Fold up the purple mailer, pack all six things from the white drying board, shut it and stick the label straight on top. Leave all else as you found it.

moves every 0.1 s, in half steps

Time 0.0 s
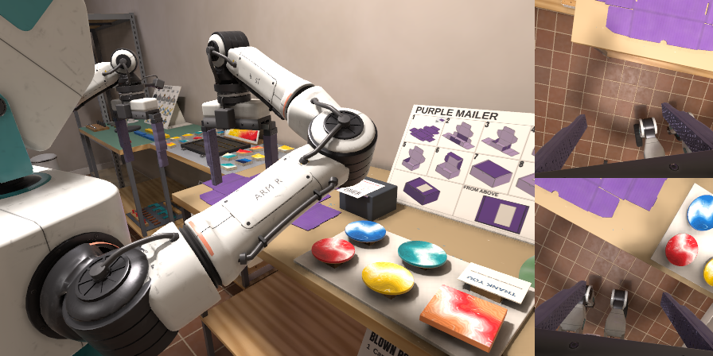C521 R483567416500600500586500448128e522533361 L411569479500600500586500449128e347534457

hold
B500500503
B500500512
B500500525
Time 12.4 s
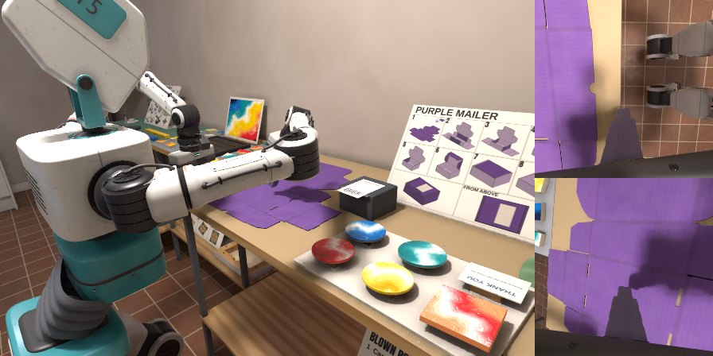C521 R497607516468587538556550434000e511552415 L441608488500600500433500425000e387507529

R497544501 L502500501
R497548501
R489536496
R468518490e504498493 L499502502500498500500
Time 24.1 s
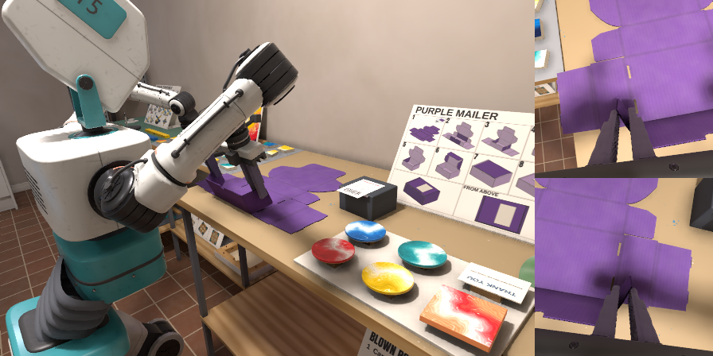C521 R488599481524595520570497429016e499511402 L450599530525595519552503414017e365520545

R483496534490418486500e509516511 L529498475515582507500
R478500531495418488500e512518502 L524500472513582504500
R475502526499418489500e518520491 L518502470511584497500
R473506521504418487500e519522485 L513506471511584493500
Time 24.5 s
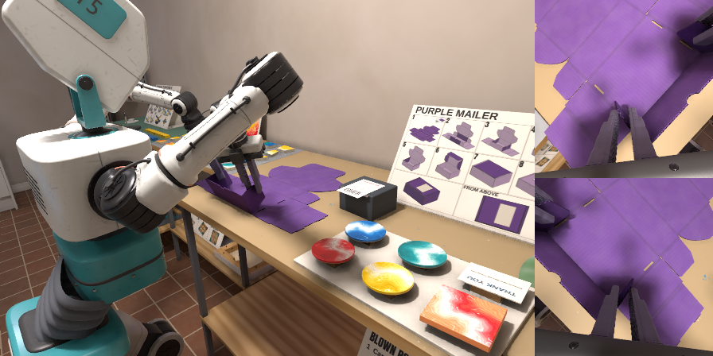C521 R483599488518594529598487484019e502515403 L456599523532594510491513401019e366523547

R471508514507418485500e519524479 L507508471513582492500
R471512506506416481500e520526477 L499512470516582488500
R472514502507416479500e521528473 L494514471519584487500
R483512495505442485500 L492512485513558492500
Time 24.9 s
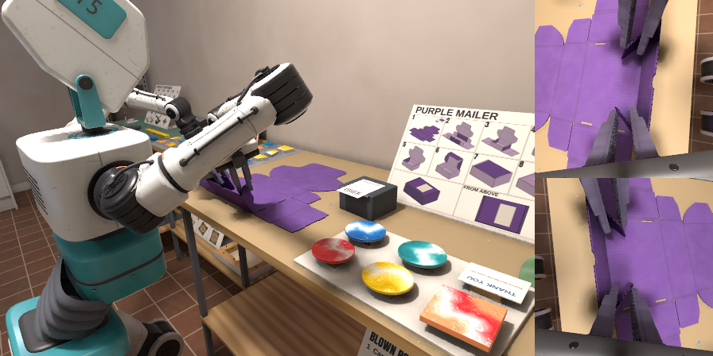C521 R475600492508590542587473542019e505520400 L457600515543590498439527426020e362529550

R509504490499508502500 L494504511497494503500
R528496490493560517500 L499494529484440510500
R535492490491580522500e484478516 L499492535481420513500e523472488
R531494487493584521500e483474515 L496492534482416511500e522468484
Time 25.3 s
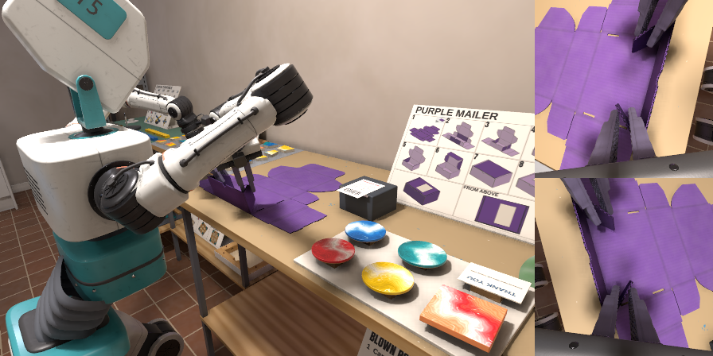C521 R480600490512592536597481514016e504518401 L457600520538592503462518409017e364527549

R528494486497586518500e483476514 L492494531483414507500e519472485
R524496482501584517500e484478512 L489496528484414503500e514476488
R520498483503584516500e483478507 L488498526485416500500e510478488
R516498482506586514500 L488498519486416498500e507482490
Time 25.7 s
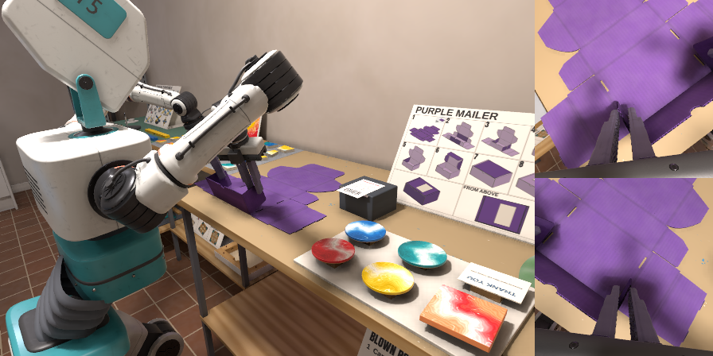C521 R485599487520595526587495451016e500513403 L455599526530595513526505404016e367521546

R514500481508586513500 L486500519485414495500e507484490
R507486483508570509500 L483486514487428494500e499482489
R491454482503530503500 L480452504493462496500e480480490
R475440486497488495500 L480436502495492496500e464488495
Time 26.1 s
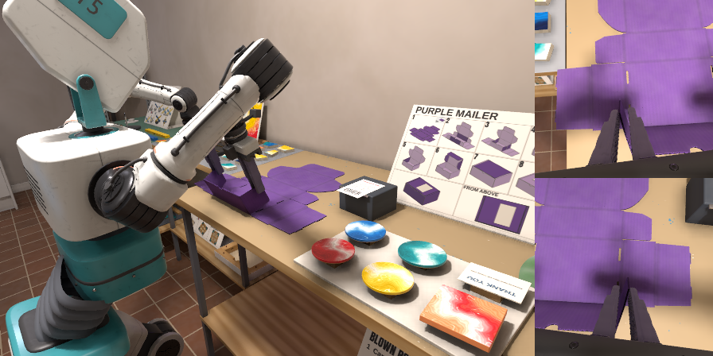C521 R486594483524595520555503417016e496508403 L451594529525595518569496428016e365517544

R470466495492456487500 L485458520491502495500
R471496506486440483500 L490486539487504494500
R472506508485434481500 L492498546487506494500
R471506506487432481500 L493494544487506494500
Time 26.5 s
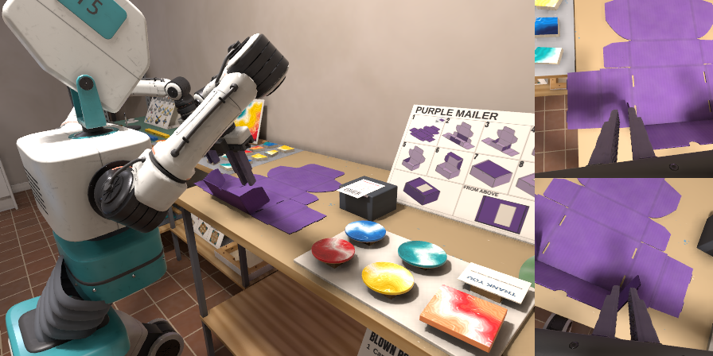C521 R480590483527594522583488446016e495507404 L448588536530595510566487426016e355522547

R469506505486434483500e499500510 L495494542488504492500
R471506506486434483500e494498511 L494496544488504492500
R470504507487434481500 L492494546488506492500
R471506506487434481500 L491494543487506494500
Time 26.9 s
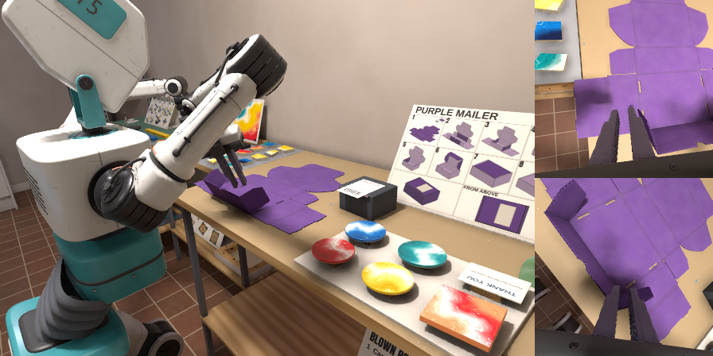C521 R473591484528592527596472496016e495508406 L447587545535593499562476426016e348529549

R469506505487434481500 L493494544487504494500
R469506505488434484500e499504510 L493494544488504492500
R468506507488434484500e500502508 L493492544488504492500
R475504505490444484500 L493494536491504495500
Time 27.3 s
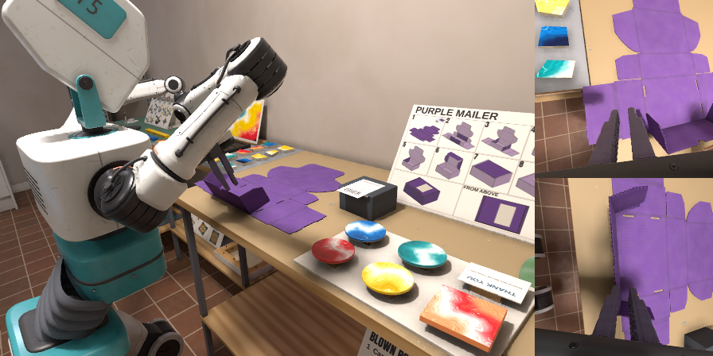C521 R466593485525591532581462545016e495509409 L445585555540591488558465427016e344534551

R487502502494470492500 L498498518497502497500
L501500504
hold
hold
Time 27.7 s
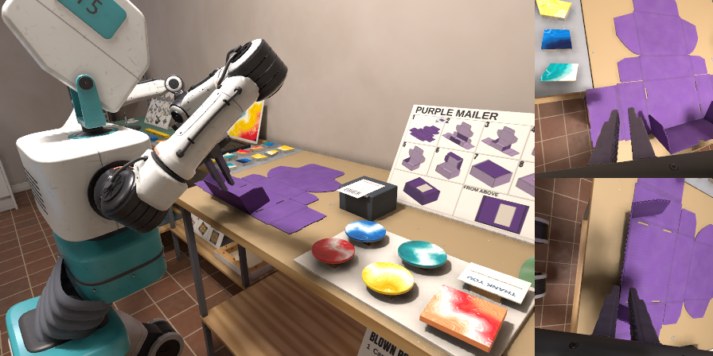C521 R464593486525591533572460557016e495509409 L445585557542590486557463427016e344535551

R502516501500500500500 L483508534493500496500
R503532503 L466516569487498489500e474526502
R509548511 L460520580485498489500
R517554514 L466514567487500489500
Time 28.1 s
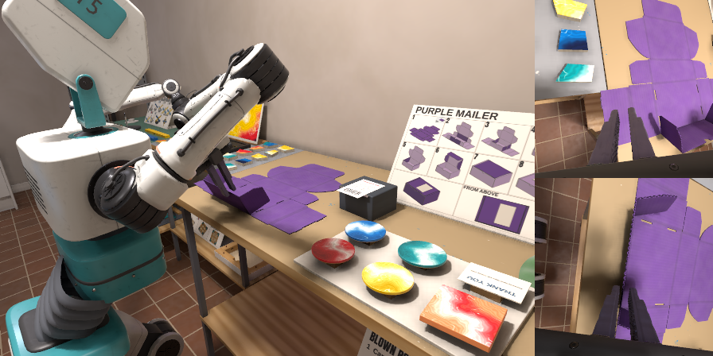C521 R465599487525591532572460557016e496512412 L439588569547586480555454430016e340540551

R512538508 L480508538
R503512503
R500500500 L500500500
hold
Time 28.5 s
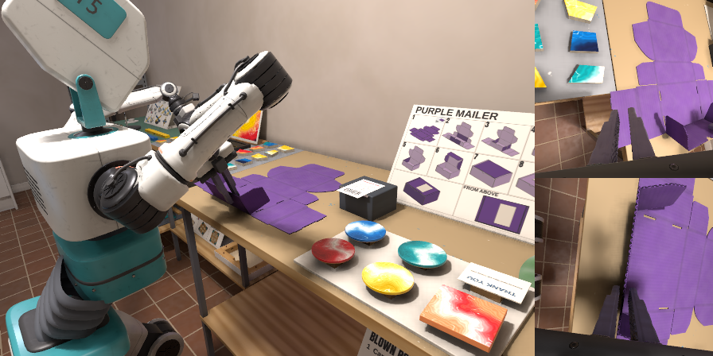C521 R467604488525591533572460557016e497514414 L436589574549584477553450432016e339542551

hold
hold
R500500500500500500484
hold
hold
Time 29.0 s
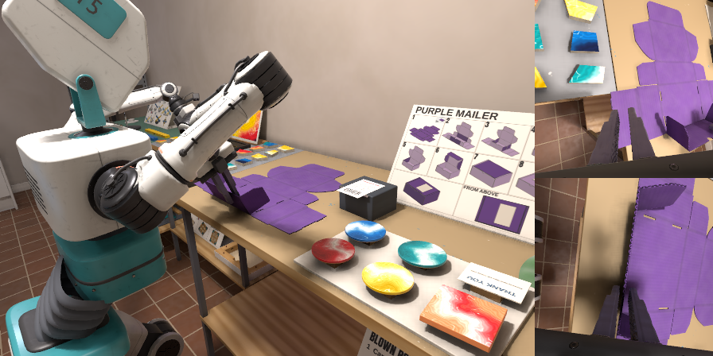C521 R467604488525591533572460557016e497514414 L436589574549584477554450432016e339542552

hold
hold
hold
R503496497504500508500
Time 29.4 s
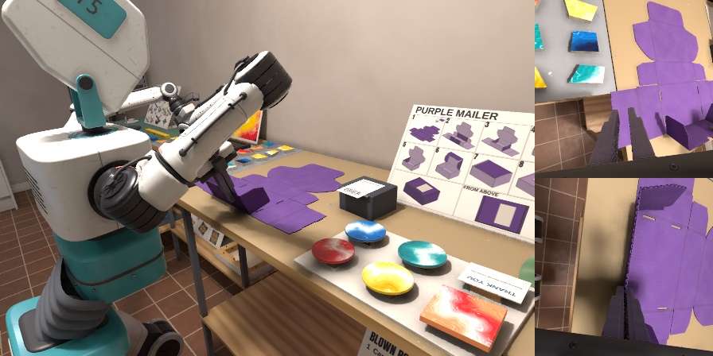C521 R467604488524591533572460556002e497514414 L436589574549584477554450432016e339542552

R511488493512498523500
R516482490519498533500
R514482488525500535500e549546390 L503498499
R513486485528500532500e537552388
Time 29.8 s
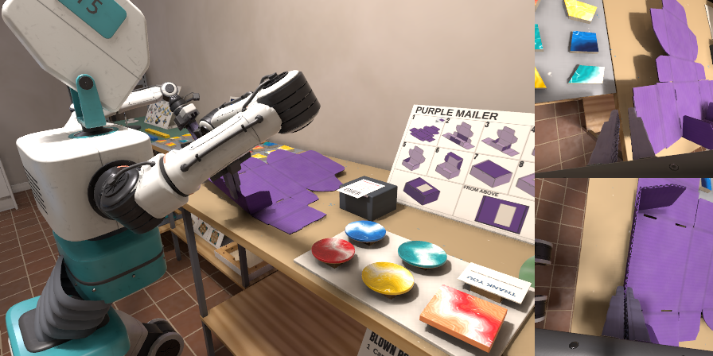C521 R470600486503588548579469552002e507522395 L437589574549584477553450432016e339541552

R514488483529500528500
R514490481530502526500 L504500493495500496500
R515492480531502527500 L515500480487500489500
R515496480531502529500 L524502470478500483500
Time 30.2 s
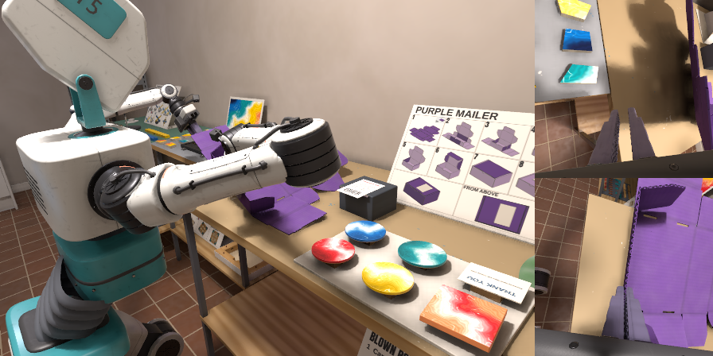C521 R473598481487573567584473546002e511537370 L439589571553580471551443435016e339543552

R517498480531502529500 L530500463473500479500
R507502490514502517500 L524500470478500483500
R494508506485502495500 L511500485
R485512520467502479500e517428600
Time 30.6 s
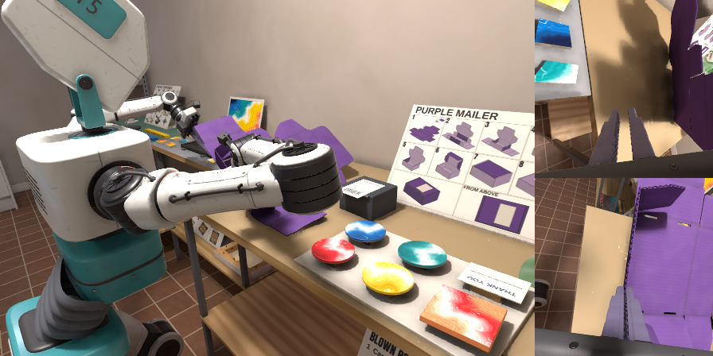C521 R474598481485571569586475544002e510543362 L443589566560570462545431443016e338547552

R483512522464500474500e505414619
R483514520467500473500 L503502499496500499500
R483514520469498473500 L508506496493500496500
R483516520470498476500 L514510496492500493500
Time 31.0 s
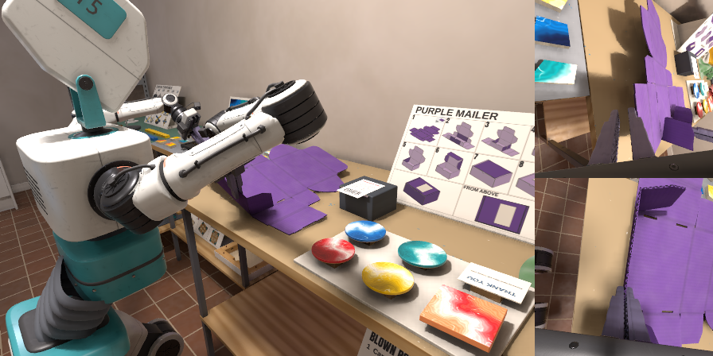C521 R470600485503588547580470552002e509525389 L444590566562567460543428446016e339547552

R486516519471498478500 L519512491490500491500
R487514515473498479500 L529512482490500491500e510504503
R488514513476498482500 L537508476490500493500
R491510510485496487500 L549500465495500496500
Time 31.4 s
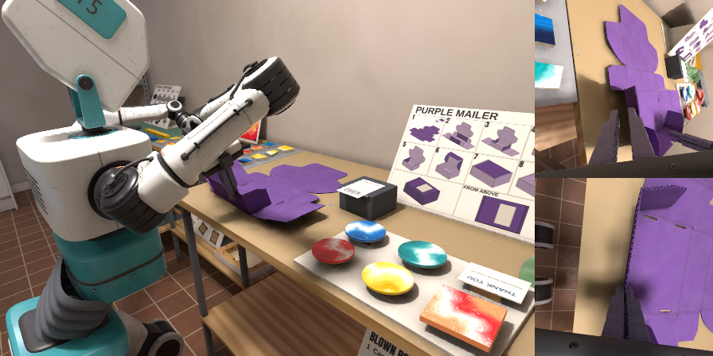C521 R468603488517594528576469557002e500517411 L451592561566561455539422451016e341549553

L559492452503500503500
R498502499501496498500 L565486439512500508500
R499502497504498495500 L565486434517500514500e546458500
R497504497507498490500 L560494435518502516500e560448496
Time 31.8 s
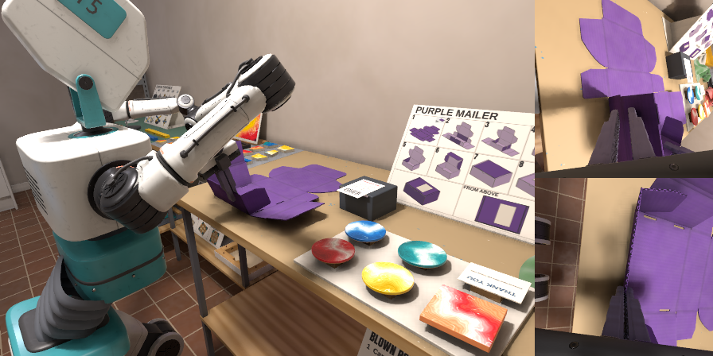C521 R468604488521593530574465557002e499516413 L465589548560569461544430444016e350543554

R495504496511498485500 L562506436515502517500e573454494
R493506496514498483500 L561524439514502515500e576468492
R491506495512498483500 L559544447511502512500e570480491
R493504496507498490500 L551538478509502511500e571488489
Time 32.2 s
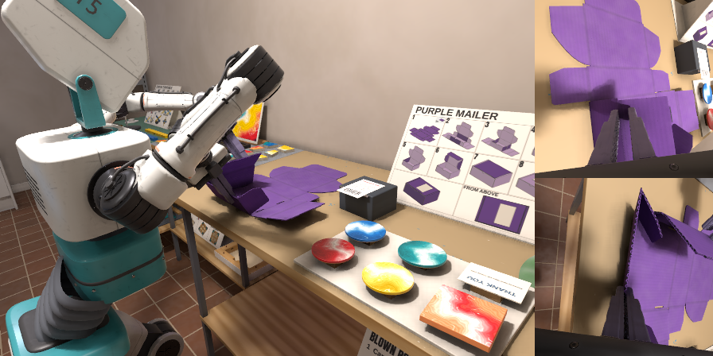C521 R466605487532586539569450552002e494512417 L476593536553578466549440437017e366536552

R498502499498496499500 L545510531508502513500e572490485
R499500502493496508500 L544496554510502514500
R500502500491496510500e511504487 L548500542514502515500
R500502500491496510500 L551516512520500517500
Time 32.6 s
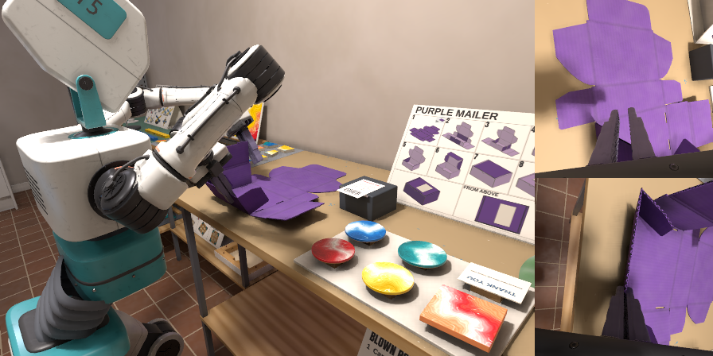C521 R466604487530588537570454554002e494511416 L487595543541587473554452431016e383534547

R504500501493498508500 L553534483522498515500
R502500501494500505500 L555550465521498513500
R502500501 L551560457518498510500e572502458
L538548466511498506500e550504468
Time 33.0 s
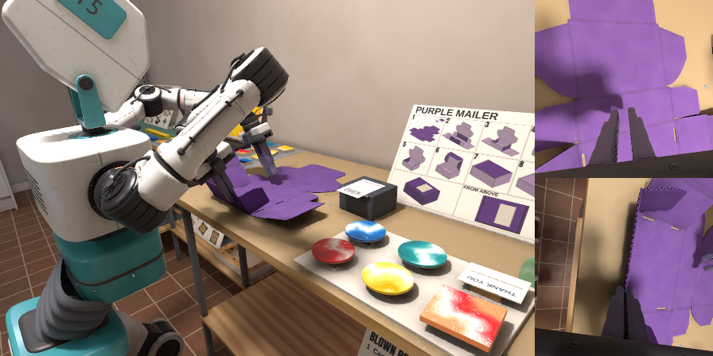C521 R467604488527590535572457555002e496513414 L498604536533593485558467426016e401533538

L517520485506500502500
hold
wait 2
R500502500498500499514 L500500500500500500484
R500502500498500499510
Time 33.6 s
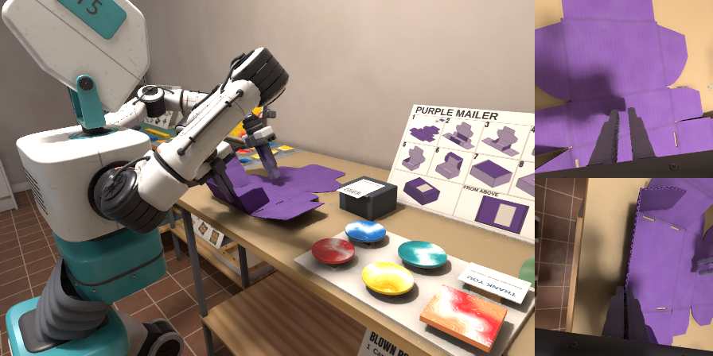C521 R467604488527590535572457555002e496513414 L500607534532594487559469425016e404534536

hold
hold
hold
hold
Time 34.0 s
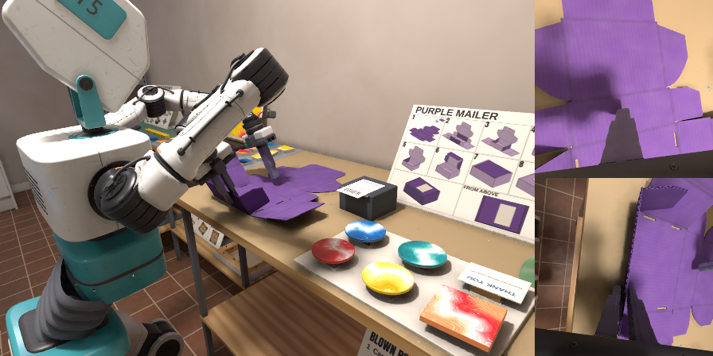C521 R467604488527590534571458556012e496513415 L500607534532594487559470425000e404534536

R494476492500502500500
R484438478501506503500
R499430468503520511500e506476441
R539454464506538527500e528502419
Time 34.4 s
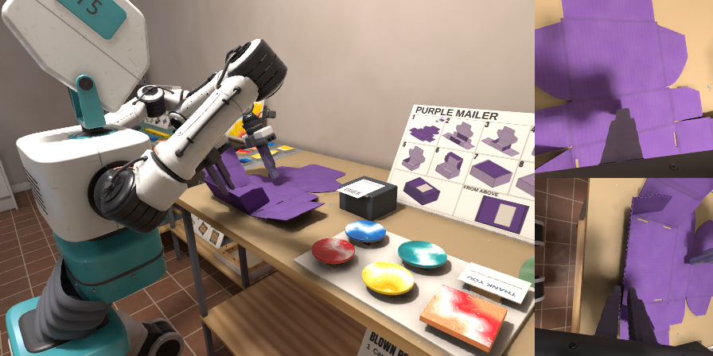C521 R465594483526591534577460550012e495509407 L500607534532594487559469425000e404534536

R570478463508550536500
R579486462508556536500 L500502500
R578486464508556536500
R578488466509554537500
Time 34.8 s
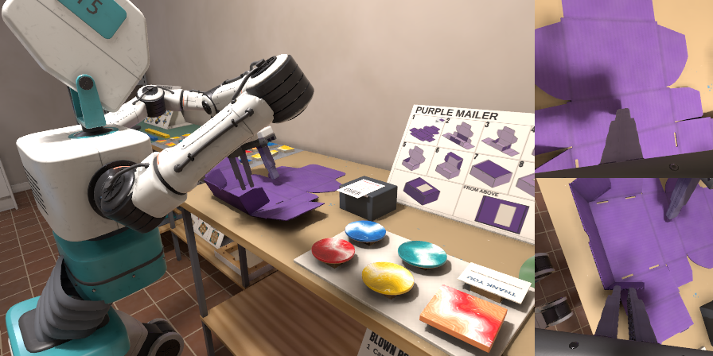C521 R482590475513594532598482512012e505517386 L500607534532594487559469425000e404534536

R582496467509554537500e518546417
R584504468508556536500e511544426
R587510471510556535500e507548431
R591520470511554533500e505552437
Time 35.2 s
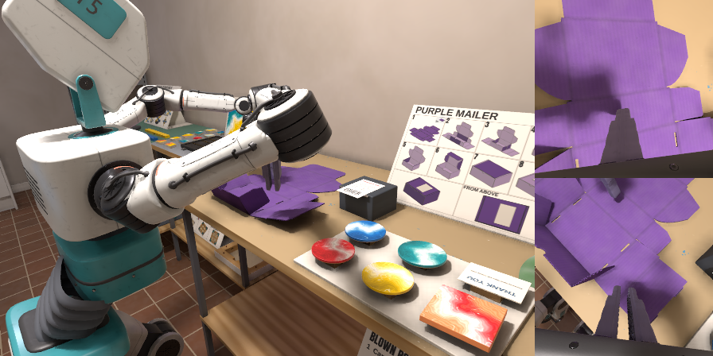C521 R500590468500593537595512469012e508528369 L500607534532594487559469425000e404534536

R595524471511554533500e501550444
R595526471512556535500e498546453 L500504500
R590534474510552535500 L500508500
R580544479509544530500 L498514499
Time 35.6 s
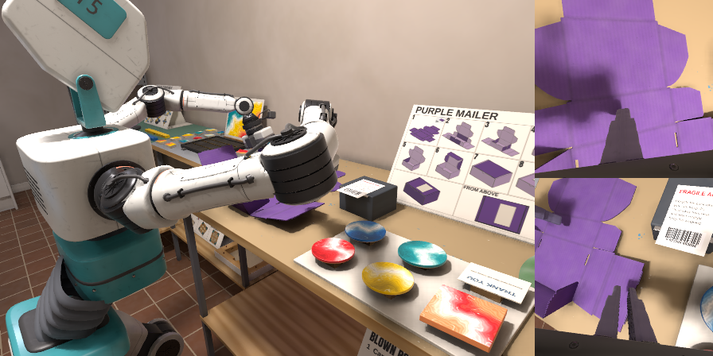C521 R521596462492589546568538437012e508539358 L500608534532594487559469425000e404534536

R558554489509530526500 L497526497
R530562499507512517500 L497536497
R505554512510502514500 L497536497498502499500
R490532524522502515500 L498526499
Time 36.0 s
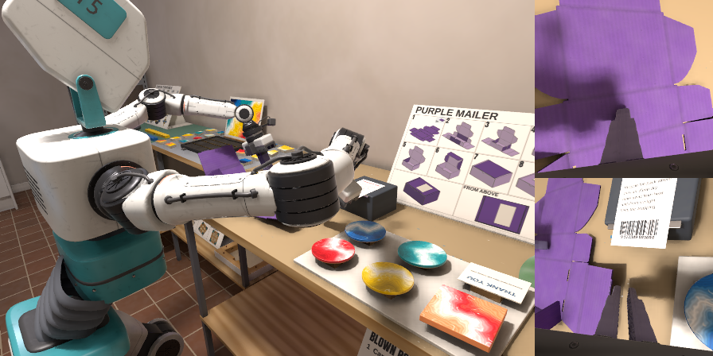C521 R528609461485583553552553433012e509546357 L499614534533593487558469425000e403537538

R487500529529502515500 L496524499
R487468527523502514500
R483444533519500514500e499498497
R475434538517500514500e501490504
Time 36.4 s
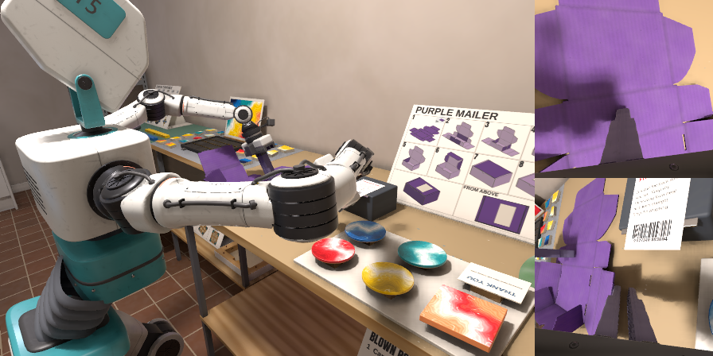C521 R525603467477570568544570443012e508549355 L499614534534593486558468425000e403537538

R467438544517500512500e502492507
R460448553515500511500e505496512
R456462560509502505500e509486526
R454476567497502497500e512468543
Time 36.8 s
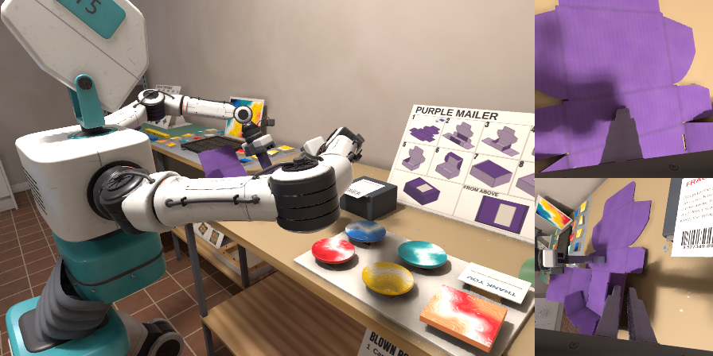C521 R517591478473561575538578450012e509547358 L499614534534593486558468425000e403537538

R453486569488500490500e514456563
R453490569483498488500e510442576
R458498568481498488500
R459508571480498490500
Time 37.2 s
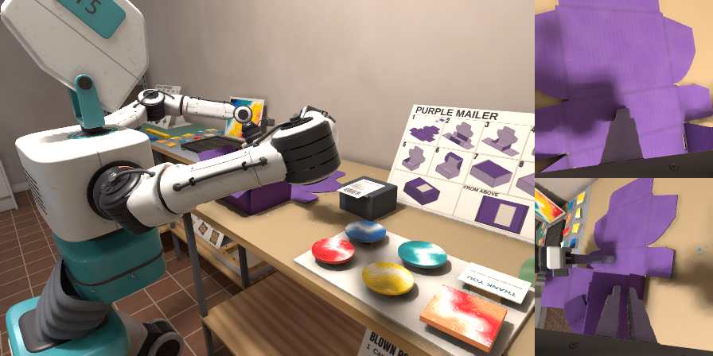C521 R507588492477570568544570443012e512535375 L499614534534593486558468425000e403537538

R464524568484498491500
R469540566488498492500
R497536556487498494500e491488581
R544512541483498495500e491496575
